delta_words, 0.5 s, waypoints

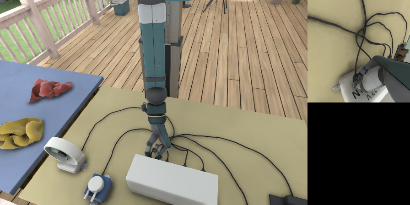R -45 591 293, -57 51 -64, 78 58 -24, 0, tips 13 40 124, 15 63 126, 6 45 63. Camera 646, -3 72 70, 100 5 0

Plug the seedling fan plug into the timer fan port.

R left 1 up 2 away 1 tipnear 1 open 1t502521492i504477492m500500500
